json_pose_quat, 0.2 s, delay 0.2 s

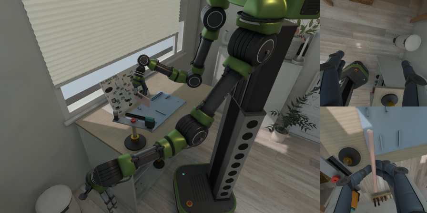R 486 -216 1078, -15 3 -99, -75 -66 9, 2, tips 0 -11 145, 12 9 147, -12 9 146. L 671 437 1020, 9 3 -100, 79 -61 6, 126, tips 0 75 145, 12 -74 147, -12 -74 147. Base. Camera 465 862 1803, -7 -79 -60, -100 9 1
{"right": {"position": [0.486, -0.216, 1.078], "rotation": [0.016, 0.907, -0.414, -0.075], "gripper": 0.002, "thumb": [0.000, -0.011, 0.145], "index": [0.012, 0.009, 0.147], "middle": [-0.012, 0.009, 0.146]}, "left": {"position": [0.671, 0.437, 1.020], "rotation": [0.006, 0.895, 0.443, 0.049], "gripper": 0.126, "thumb": [0.000, 0.075, 0.145], "index": [0.012, -0.074, 0.147], "middle": [-0.012, -0.074, 0.147]}, "base": [0.000, 0.000, 0.000]}

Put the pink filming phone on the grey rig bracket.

{"right": {"position": [0.514, -0.130, 1.084], "rotation": [0.029, 0.961, -0.265, -0.068], "gripper": 0.000, "thumb": [0.000, 0.011, 0.133], "index": [0.012, -0.010, 0.138], "middle": [-0.012, -0.008, 0.137]}, "left": {"rotation": [0.007, 0.895, 0.443, 0.050]}}
